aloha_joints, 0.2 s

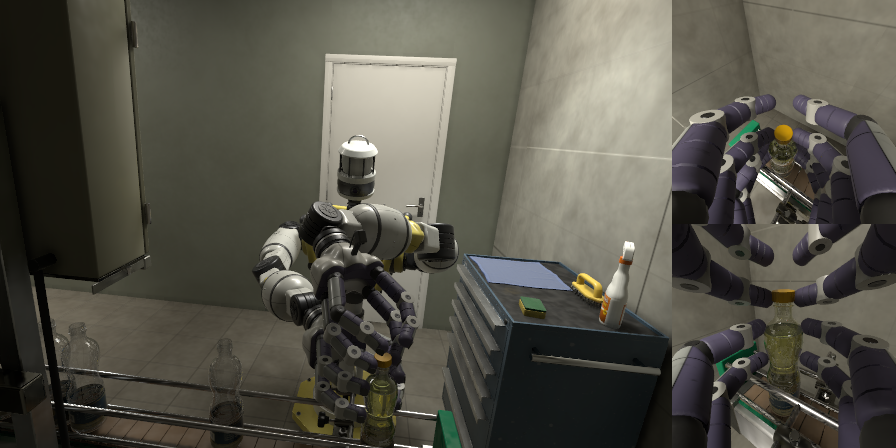R joints 89 -16 -62 35 -116 14 -90, 1079 377 167, 68 73 -2, 73 -68 0, 51, tips 29 -39 235, 29 38 235, -29 39 234, -29 -39 235. L joints 117 10 -101 46 -131 89 -14, 1089 387 269, 61 66 -44, 73 -68 0, 25, tips 29 25 235, 29 -25 235, -29 -26 235, -29 25 234. Torso joints 366. Camera 1649 486 632, -91 -33 -25, -36 93 6
[2.048, 0.177, -1.767, 0.811, -2.283, 1.560, -0.237, 0.12, 0.029, 0.025, 0.235, 0.029, -0.025, 0.235, -0.029, -0.026, 0.235, -0.029, 0.025, 0.234, 1.548, -0.276, -1.085, 0.616, -2.027, 0.250, -1.574, 0.25, 0.029, -0.039, 0.235, 0.029, 0.038, 0.235, -0.029, 0.039, 0.234, -0.029, -0.039, 0.235, 0.366]

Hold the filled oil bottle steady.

[2.045, 0.177, -1.768, 0.811, -2.283, 1.558, -0.235, 0.12, 0.029, 0.025, 0.235, 0.029, -0.025, 0.235, -0.029, -0.004, 0.227, -0.029, 0.002, 0.226, 1.549, -0.277, -1.085, 0.612, -2.020, 0.250, -1.580, 0.26, 0.029, -0.040, 0.235, 0.029, 0.038, 0.235, -0.029, 0.034, 0.234, -0.029, -0.034, 0.235, 0.366]
